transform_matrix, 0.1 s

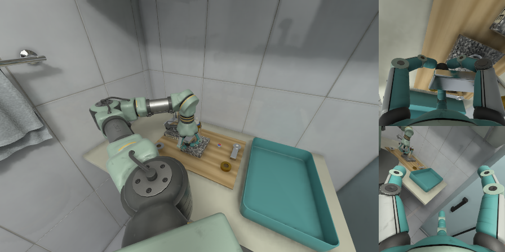R 301 -285 405, 34 94 -7, 94 -33 7, 142, tips 0 -82 147, 71 41 147, -71 41 147. L 188 569 100, 0 0 -100, -11 99 0, 23, tips 0 19 132, 17 -9 132, -17 -10 132. Base. Head 72 35. Camera 42 92 575, 25 77 -58, 95 -31 1
right matrix: -0.039 0.941 0.336 0.301 0.088 -0.332 0.939 -0.285 0.995 0.066 -0.070 0.405; gripper: 0.142; thumb: 0.000 -0.082 0.147; index: 0.071 0.041 0.147; middle: -0.071 0.041 0.147
left matrix: -0.994 -0.108 0.003 0.188 -0.108 0.994 -0.002 0.569 -0.003 -0.002 -1.000 0.100; gripper: 0.023; thumb: 0.000 0.019 0.132; index: 0.017 -0.009 0.132; middle: -0.017 -0.010 0.132
base: 0.000 0.000 0.000
head: 1.259 0.615

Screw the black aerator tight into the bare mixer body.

right matrix: -0.040 0.941 0.336 0.301 0.090 -0.332 0.939 -0.285 0.995 0.068 -0.071 0.405
left matrix: -0.817 -0.576 0.005 0.188 -0.576 0.817 -0.001 0.569 -0.003 -0.003 -1.000 0.100; gripper: 0.006; thumb: 0.000 0.016 0.130; index: 0.010 -0.006 0.128; middle: -0.011 -0.006 0.128
